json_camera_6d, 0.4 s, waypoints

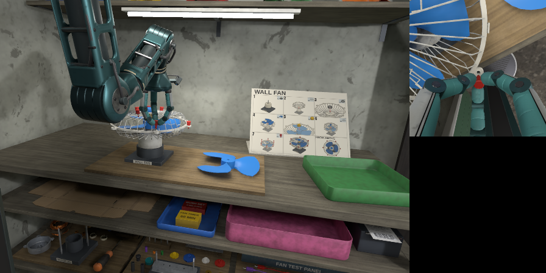R -153 -51 825, -5 96 27, 31 27 -91, 9, tips 0 -11 152, 12 7 152, -11 6 152. Base. Camera 370, 5 -96 -27
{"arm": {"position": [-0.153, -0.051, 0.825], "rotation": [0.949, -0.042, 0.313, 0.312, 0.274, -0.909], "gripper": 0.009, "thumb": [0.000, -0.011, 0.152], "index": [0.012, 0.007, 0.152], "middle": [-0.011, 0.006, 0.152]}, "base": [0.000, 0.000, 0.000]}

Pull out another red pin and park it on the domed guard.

{"arm": {"position": [-0.155, -0.068, 0.829], "rotation": [0.949, -0.043, 0.313, 0.312, 0.277, -0.909], "gripper": 0.000, "thumb": [0.000, 0.002, 0.145], "index": [-0.006, -0.003, 0.141], "middle": [0.007, -0.004, 0.141]}, "base": [0.000, 0.000, 0.000]}
